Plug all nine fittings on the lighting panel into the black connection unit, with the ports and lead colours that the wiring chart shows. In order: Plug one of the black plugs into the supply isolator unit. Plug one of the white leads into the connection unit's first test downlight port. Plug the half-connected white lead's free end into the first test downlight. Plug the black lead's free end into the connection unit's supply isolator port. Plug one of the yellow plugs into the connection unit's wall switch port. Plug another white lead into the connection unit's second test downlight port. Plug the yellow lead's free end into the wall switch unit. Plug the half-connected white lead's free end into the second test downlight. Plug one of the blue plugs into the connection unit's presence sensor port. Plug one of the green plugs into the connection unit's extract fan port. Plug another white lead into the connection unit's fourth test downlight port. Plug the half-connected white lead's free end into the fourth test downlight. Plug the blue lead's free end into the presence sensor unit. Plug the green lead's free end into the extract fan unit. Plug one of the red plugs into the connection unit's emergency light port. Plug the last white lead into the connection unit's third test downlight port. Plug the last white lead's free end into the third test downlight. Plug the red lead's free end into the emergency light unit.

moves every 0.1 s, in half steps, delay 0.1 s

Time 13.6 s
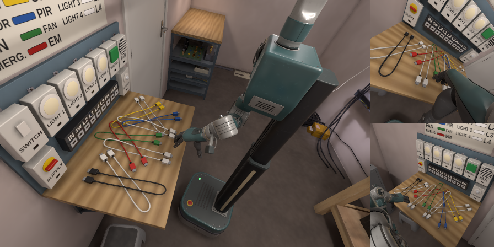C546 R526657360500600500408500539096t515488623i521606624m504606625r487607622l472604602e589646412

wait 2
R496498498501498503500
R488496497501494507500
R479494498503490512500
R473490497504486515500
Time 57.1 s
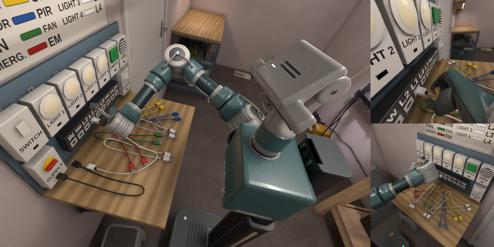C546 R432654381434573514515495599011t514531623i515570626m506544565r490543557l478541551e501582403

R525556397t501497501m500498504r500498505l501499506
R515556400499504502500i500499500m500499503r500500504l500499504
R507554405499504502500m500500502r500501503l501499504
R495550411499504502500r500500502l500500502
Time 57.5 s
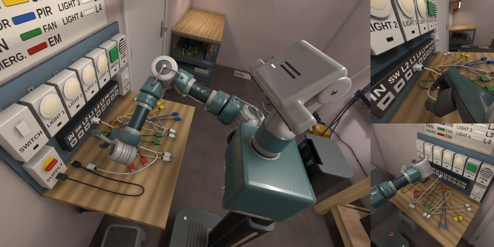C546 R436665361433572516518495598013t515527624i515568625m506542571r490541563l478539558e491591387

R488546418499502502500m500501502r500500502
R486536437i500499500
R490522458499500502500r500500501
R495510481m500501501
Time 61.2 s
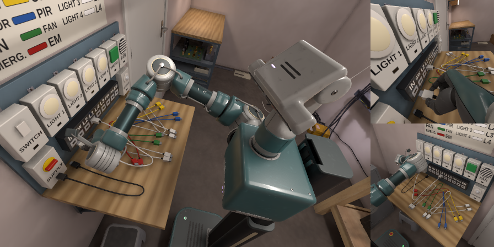C546 R428640349431571513519500598006t515532624i516563626m507544563r490541557l478541552e492578383

R490406509
R474434510
R464464508
R467486505
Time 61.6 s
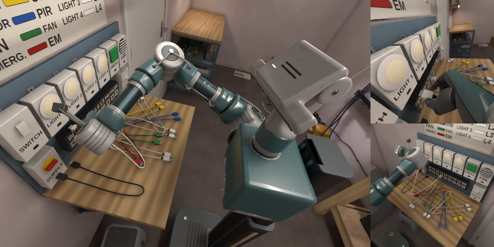C546 R423625351431571513519500598007t515532624i516563626m507545563r490542556l478542551e495571384

R480498500
hold
R503498499499500502500
hold
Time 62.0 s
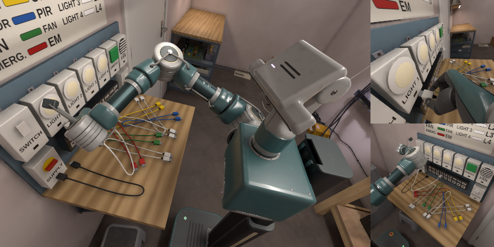C546 R420625352431571513519500598007t515532624i516563626m507545563r490542556l478542551e495572383

hold
R502498496
hold
hold
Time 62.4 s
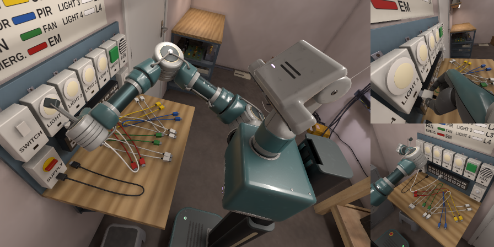C546 R421625352430571513519501598007t515532624i516563626m507545563r490542556l478542551e495572384

R497500497t505535484i507464482r500501499
R493502497499498497500t504532486i506466484
R491502496498498495500t504530487i506468486
R492502494t503529488i505470487
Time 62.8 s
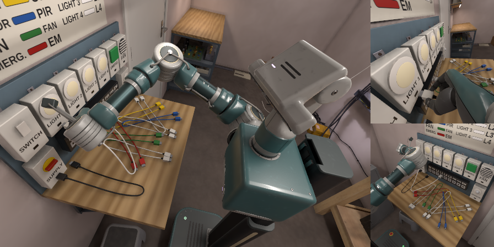C546 R419626352432572512518501598007t515532624i515563626m507545563r490543556l478542551e494572383

Rt503528489i505471488
R500500496t503527489
Rt504526490i503472488
Rt505525490
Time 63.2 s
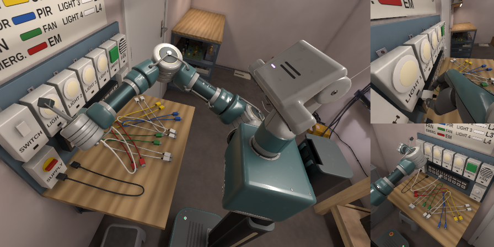C546 R418626351432572512518501598007t513532624i517564626m507545563r490543556l478542551e494573383

Ri503473489
hold
hold
hold
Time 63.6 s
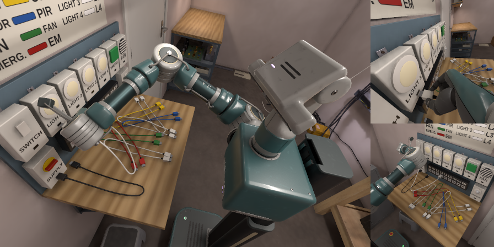C546 R418626351432572512518501598007t515532624i515564626m507545563r490543556l478542551e494573383

hold
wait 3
Rt503525491
hold
hold
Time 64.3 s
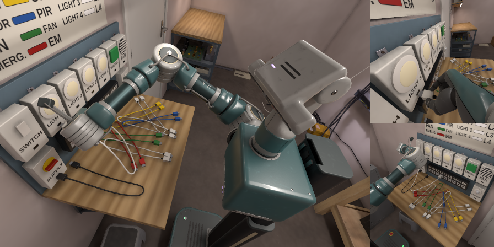C546 R418626351432572512518501598008t514532624i515563626m507545563r490543556l478542551e494573383

hold
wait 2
R498496499497504497500
R494494499495506496500
R492494499495504496500
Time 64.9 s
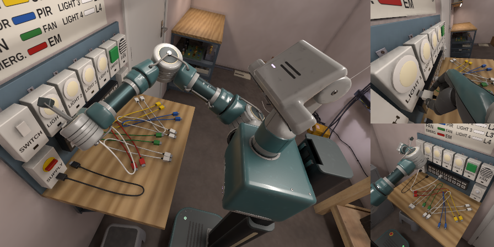C546 R418625351433573512520502598008t514531624i515563626m507545563r490543556l478542551e494573382

R494498498498502499500
R494498499
R492498499
hold
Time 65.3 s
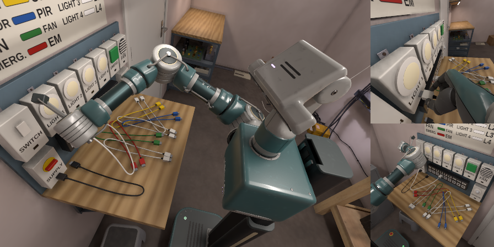C546 R416625352434574512521503598008t514532624i515563626m507545563r490543556l478542551e493573382

hold
hold
Rt506525491
hold
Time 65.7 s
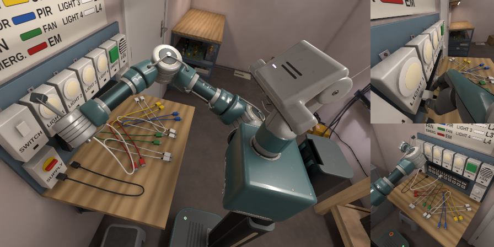C546 R416625352434574512522503598008t513532624i515563626m507545563r490543556l478542551e493573381

R496500498t507533486i506467485
R496500500t507537482i507463481
R492500499
R491500496t507537482
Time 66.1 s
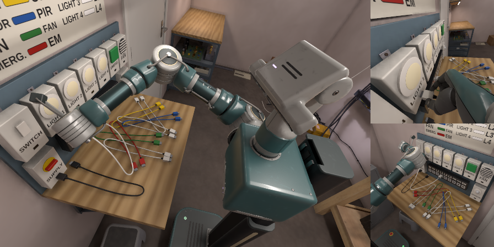C546 R415625352434574512521503598007t514532624i515563626m507545563r490543556l478542551e493573381

R488500493
R483500488
R478500486
R474502484
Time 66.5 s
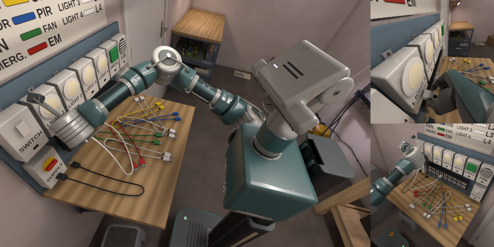C546 R414625351434574513522503597006t513534624i515565626m507545563r490543556l478542551e492574379

R472502484t507534483i508460480
R475502483
R475502483
R477502483
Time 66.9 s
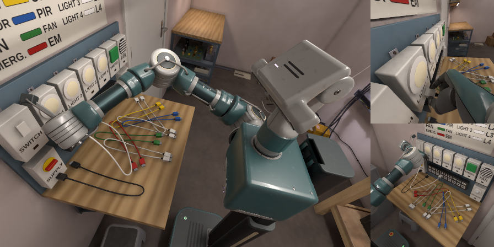C546 R412625350435575514523503597003t510541621i514572626m507545563r490543556l478542551e491575375

R483502488t509526487
R492502499
R501502507
R505502513
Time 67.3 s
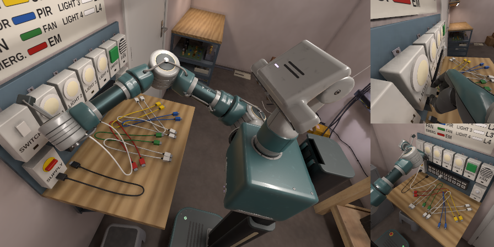C546 R412625349435574513523503597002t510543621i514574626m507545563r490543556l478542551e491575376

R507502514
R507500509t509528485i509454480
Rt508530485i508457481
hold
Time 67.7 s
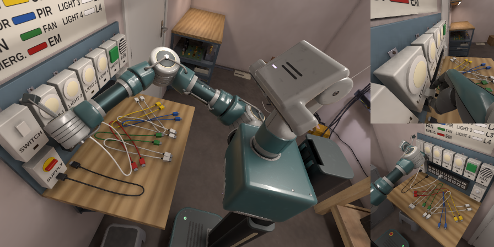C546 R413625351434574512521503598004t511538622i515568626m507545563r490543556l478542551e492574379

hold
R501500498t504520492i504474492
R502498496t501504499i501496500
R511492494t500500499i500502500
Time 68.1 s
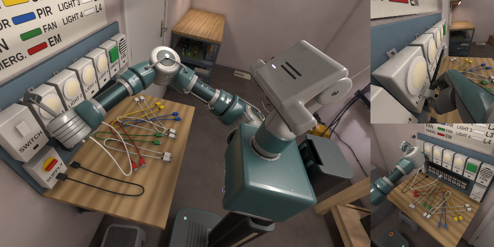C546 R413625351434574512521503598005t511536623i515568626m507545563r490543556l478542551e492574379

R524484491500500500500t500499500i500502500
R541474481t500499499i500502499
R549470467501498503500t500499500i500502500
R538490442503496503500t501494500i500502499m500499502r500499502l500499501
